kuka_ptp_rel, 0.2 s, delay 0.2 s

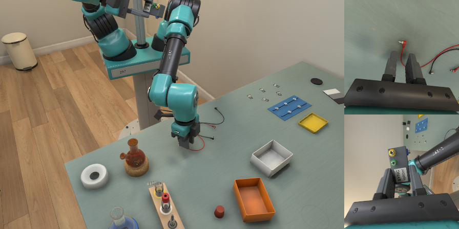R joints -6 20 84 50 66 160, 610 -135 445, 17 91 -39, 23 -42 -88, 31. L joints -25 74 55 -26 60 72, 779 -72 33, 7 5 -100, -53 84 0, 20. Camera 1284 -323 659, -70 27 -66, 37 93 -1

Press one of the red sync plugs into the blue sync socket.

R: GRIP(0.8)
L: PTP_REL {A1 0.10, A2 0.28, A3 0.04, A4 -0.12, A5 -0.33, A6 0.09}
